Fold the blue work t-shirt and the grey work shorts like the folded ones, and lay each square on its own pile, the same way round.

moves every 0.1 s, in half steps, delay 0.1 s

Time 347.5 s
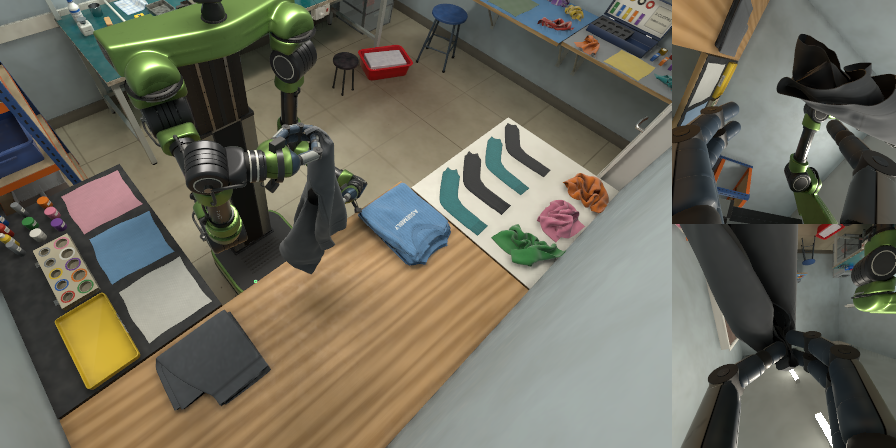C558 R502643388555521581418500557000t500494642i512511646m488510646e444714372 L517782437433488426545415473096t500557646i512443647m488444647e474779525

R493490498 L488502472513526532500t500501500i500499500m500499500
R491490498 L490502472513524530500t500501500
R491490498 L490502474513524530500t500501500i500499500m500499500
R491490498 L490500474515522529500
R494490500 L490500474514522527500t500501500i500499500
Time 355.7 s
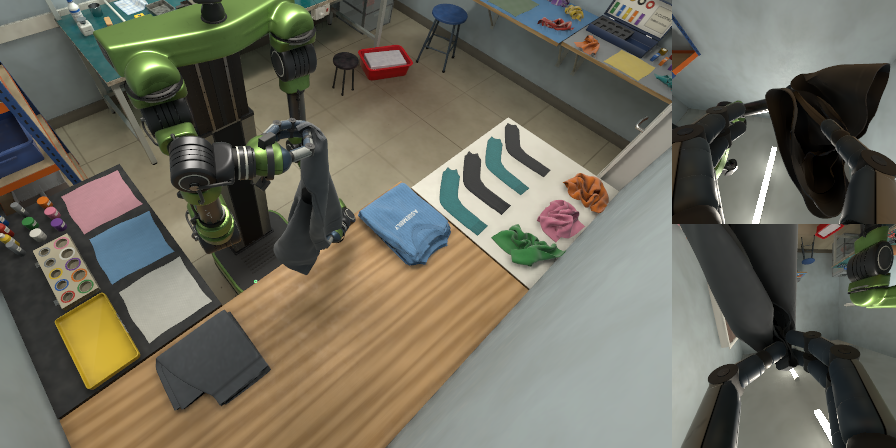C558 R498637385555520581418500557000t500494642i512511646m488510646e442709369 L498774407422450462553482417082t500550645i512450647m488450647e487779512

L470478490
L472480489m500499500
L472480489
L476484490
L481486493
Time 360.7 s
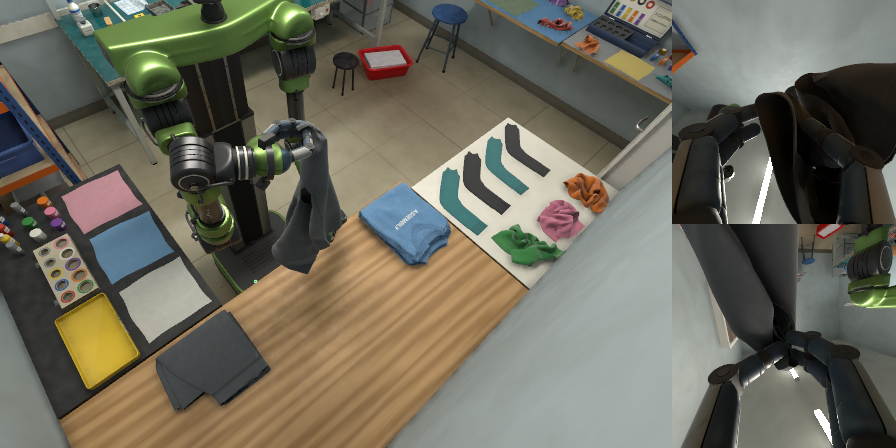C558 R498637385555520581418500557000t500494642i512511646m488510646e442709369 L489768402422450462553482417042t500528644i512468646m488468645e485779514

Lt500495500m500505500
Lt500500501i500503501m500502501
Lt500501502i500501501
Lt500503502i500500501m500500501
Lt500505502i500498501m500498501
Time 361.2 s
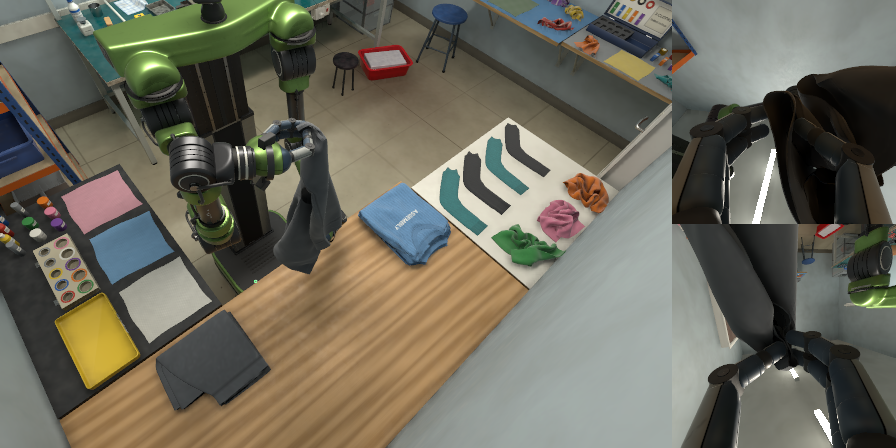C558 R498637385555520581418500557000t500494642i512511646m488510646e442709369 L489768402422450462553482417025t500519643i512477645m488477645e485779514

Lt500499500i500502500m500501500
Lt500493498i500506499m500506499
Lt500484495i500512497m500512497
Lt500479491i500517495m500517495
Lt500483492i500515495m500515495
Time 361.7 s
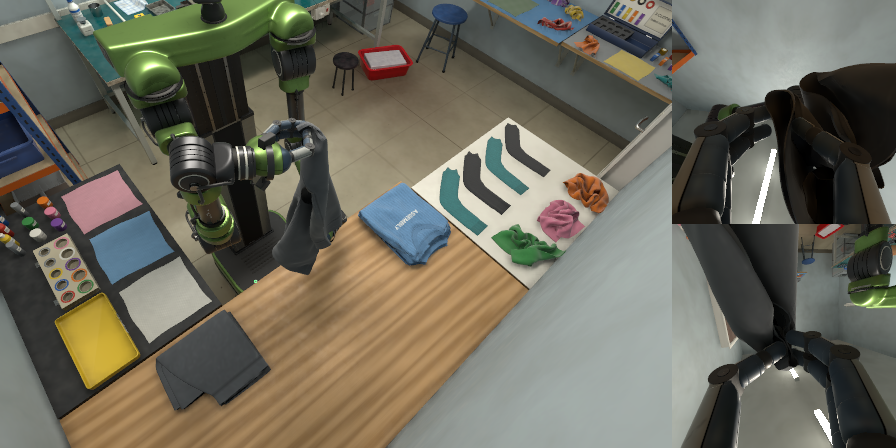C558 R498637385555520581418500557000t500494642i512511646m488510646e442709369 L489768402422450462553482417015t500515643i512482645m488481645e485779514

Lt500489495i500512496m500511496
Lt500492497m500509497
Lt500491497m500509498
Li500510497
Lt500490496m500510497
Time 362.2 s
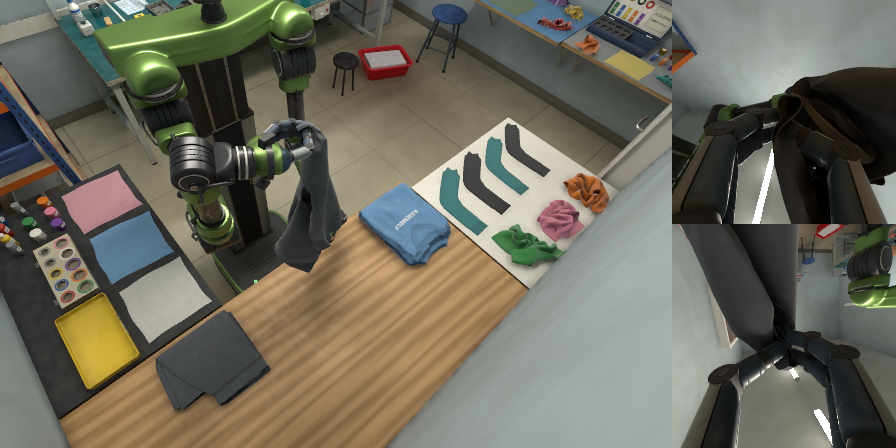C558 R498637385555520581418500557000t500494642i512511646m488510646e442709369 L489768402422450462553482417000t500504639i512490643m488491643e485779514

Lt500489495i500512496m500511496
Li500512495
Lt500488494m500512495
Li500513495
hold
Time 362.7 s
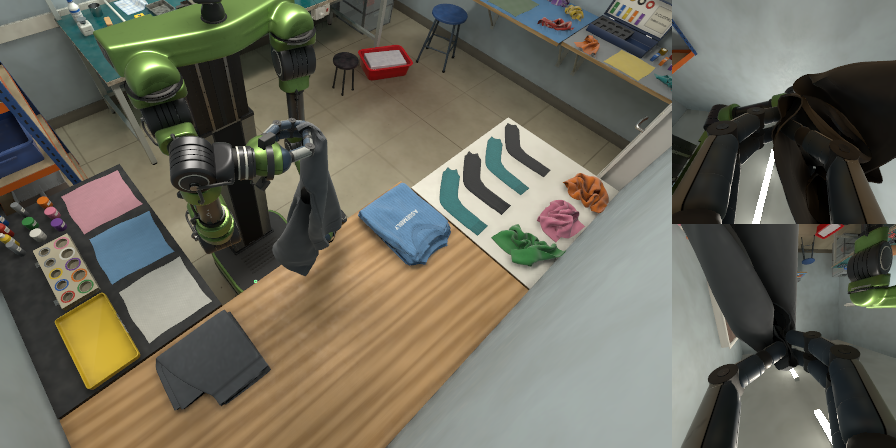C558 R498637385555520581418500557000t500494642i512511646m488510646e442709369 L489768402422450462553482417000t500504640i512491644m488491644e485779514

Lt500487494
Li500513494m500512495
hold
Lt500487493m500513494
Li500514494
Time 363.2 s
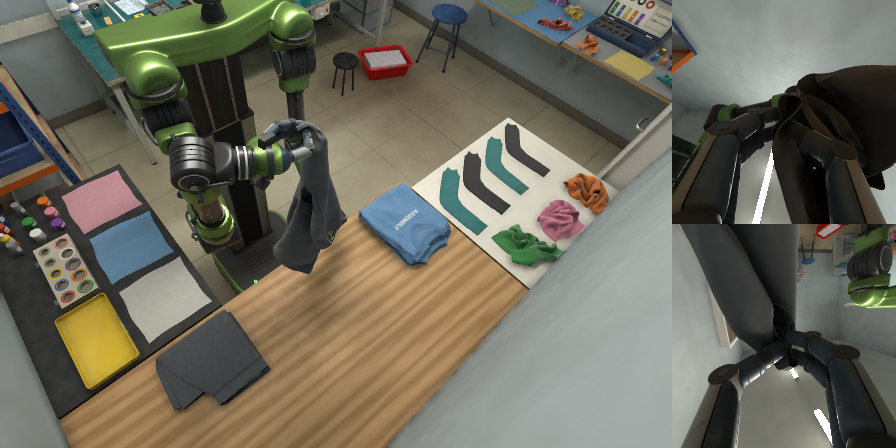C558 R498637385555520581418500557000t500494642i512511646m488510646e442709369 L489768402422450462553482417000t500504641i512491645m488491644e485779514

hold
Lt500486493
hold
hold
Lm500514494
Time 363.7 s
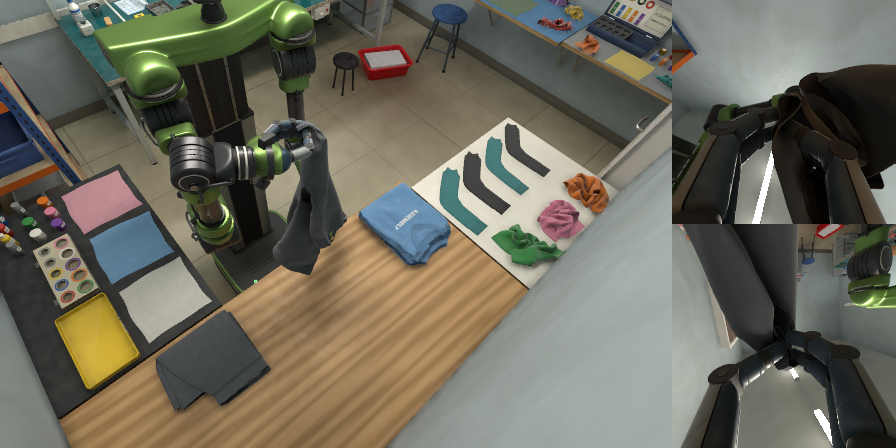C558 R498637385555520581418500557000t500494642i512511646m488510646e442709369 L489768402422450462553482417000t500503641i512491645m488491644e485779514

Li500515493
hold
hold
hold
hold
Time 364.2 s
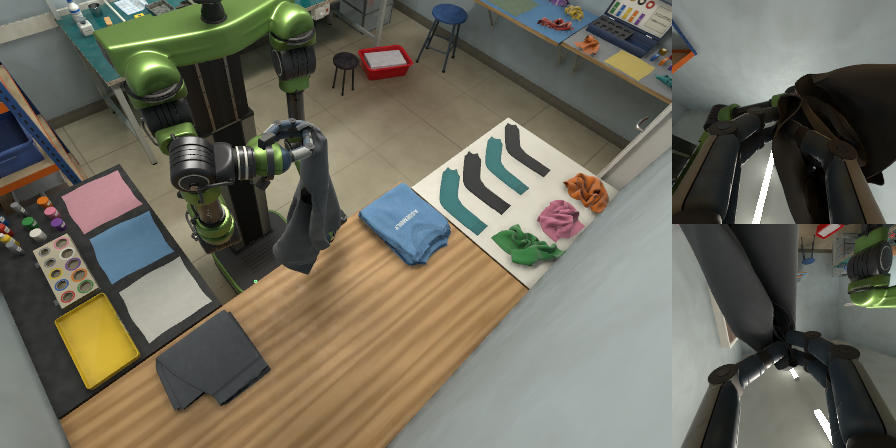C558 R498637385555520581418500557000t500494642i512511646m488510646e442709369 L489768402422450462553482417000t500503641i512491645m488491645e485779514

hold
hold
hold
hold
hold
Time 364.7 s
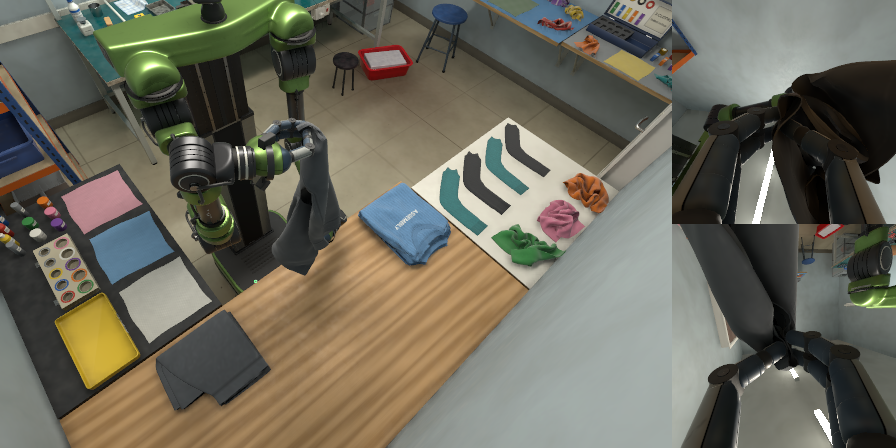C558 R498637385555520581418500557000t500494642i512511646m488510646e442709369 L489768402422450462553482417000t500503641i512491645m488491645e485779514

hold
hold
hold
hold
hold
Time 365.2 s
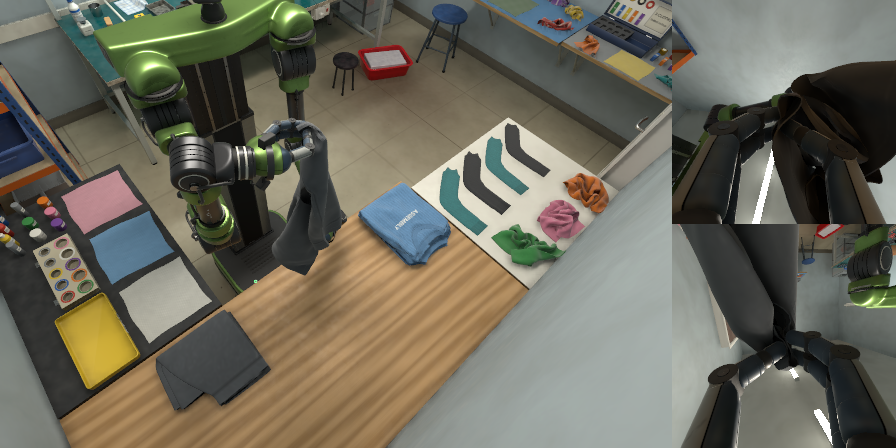C558 R498637385555520581418500557000t500494642i512511646m488510646e442709369 L489768402422450462553482417000t500503641i512491645m488491645e485779514

hold
hold
hold
hold
hold
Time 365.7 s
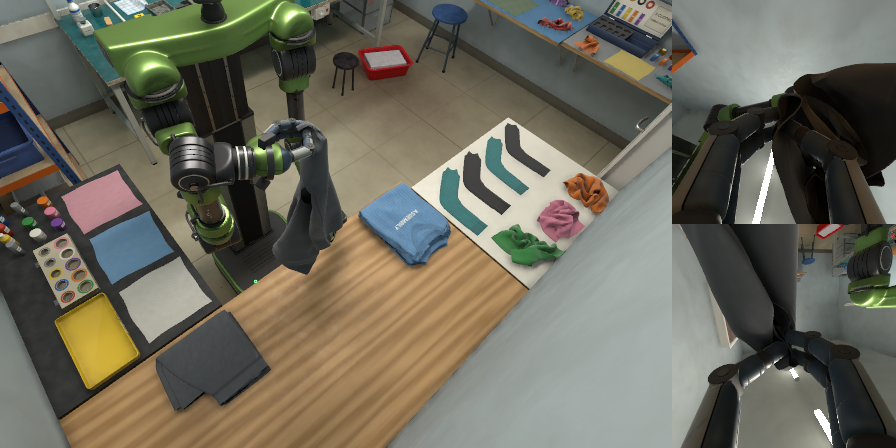C558 R498637385555520581418500557000t500494642i512511646m488510646e442709369 L489768402422450462553482417000t500503641i512491645m488491645e485779514

hold
hold
hold
hold
hold
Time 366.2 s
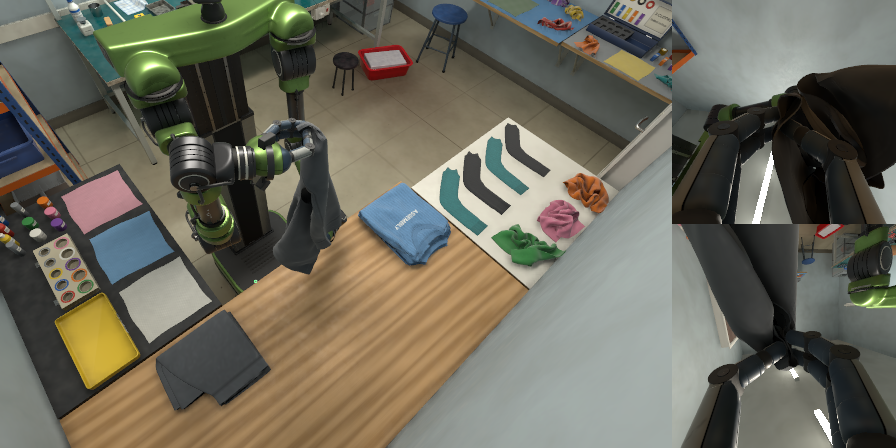C558 R498637385555520581418500557000t500494642i512511646m488510646e442709369 L489768402422450462553482417000t500503641i512491645m488491645e485779514

hold
hold
hold
hold
hold
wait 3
